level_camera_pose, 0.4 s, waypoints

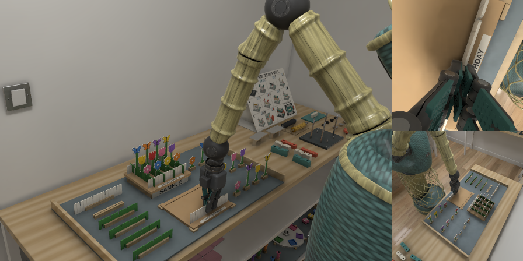R 89 780 1058, -2 100 -1, 71 0 -70, 2. Base. Camera 833, 2 42 91, 100 -5 0
R522695514498600499571500430002 B500500500

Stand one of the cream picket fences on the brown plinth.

R522696514499600501571501430012
